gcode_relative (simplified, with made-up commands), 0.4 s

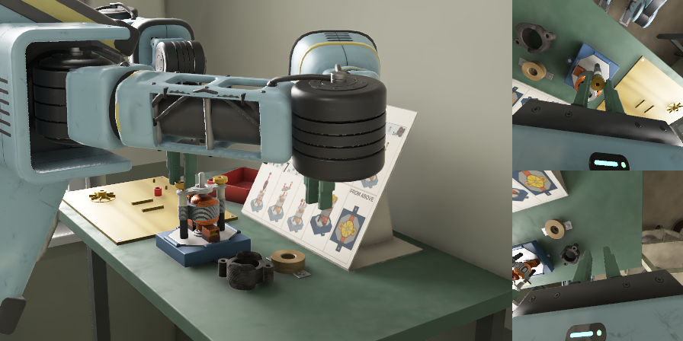R 414 -320 163, 0 0 -100, -11 -99 0, 22. L 357 -30 135, -1 0 -100, -24 97 0, 25. Base. Camera -297 -1055 500, 60 75 -28, 78 -63 0

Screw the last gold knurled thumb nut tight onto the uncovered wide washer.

T2 G91 G1 X-0.2 Y0.7 Z-0.1 A-0.1 B0.0 C-47.3 S14.3
